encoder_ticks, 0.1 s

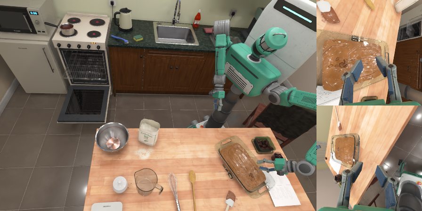R joints 140 -12 48 123 6 16 41, 339 131 1072, 22 61 -76, -9 -77 -64, 33. L joints 167 47 -47 105 29 -50 -61, 359 586 1066, 42 -54 -73, 17 -74 65, 33. Torso joints 416. Base. Camera 1200 623 2059, -36 -53 -77, -89 44 11
3635,1908,2589,3445,2111,2228,2519,33,3947,2582,1510,3237,2375,1476,1349,33,416,0,0,2048

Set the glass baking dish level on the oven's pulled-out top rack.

3577,1870,2603,3415,2108,2312,2524,33,3874,2622,1468,3136,2461,1360,1270,33,415,0,0,2048
